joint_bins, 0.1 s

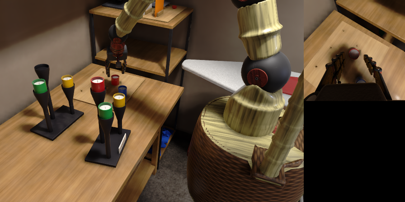R joints 21 25 45 72 -46 21 76, 676 -327 101, 26 -38 -89, -83 -56 0, 62. Torso joints 258. Base. Camera 141 703 728, 25 -78 -57, -94 -34 5

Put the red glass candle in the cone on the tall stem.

128 129 128 127 128 128 128 121 128 128 128 128
